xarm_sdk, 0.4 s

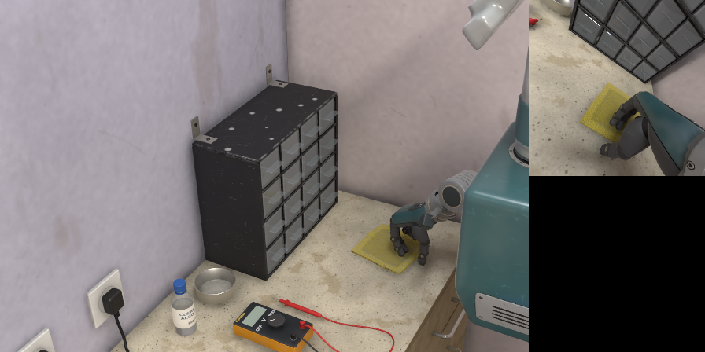R 368 -415 15, 3 -1 -100, 99 -17 3, 33, tips 17 5 125, 21 53 125, 4 53 125, -8 24 78, -18 28 89. Camera -87 821 1025, 47 -71 -53, -85 -52 -5
arm.set_servo_cartesian([367.8, -414.5, 15.3, 178.3, 0.1, 80.5])
arm.set_gripper_position(292)
arm.move_thumb(17.1, 4.9, 125.0)
arm.move_index(21.0, 52.8, 124.7)
arm.move_middle(4.3, 52.9, 124.5)
arm.move_ring(-7.8, 24.4, 78.1)
arm.move_little(-17.7, 28.2, 89.4)

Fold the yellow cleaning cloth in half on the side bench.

arm.set_servo_cartesian([365.5, -414.0, 11.1, 178.8, 0.0, 80.5])
arm.set_gripper_position(110)
arm.move_thumb(19.6, 26.9, 124.9)
arm.move_index(21.1, 54.0, 125.2)
arm.move_middle(4.3, 54.9, 124.9)
arm.move_ring(-8.8, 26.1, 71.9)
arm.move_little(-14.9, 27.9, 83.5)
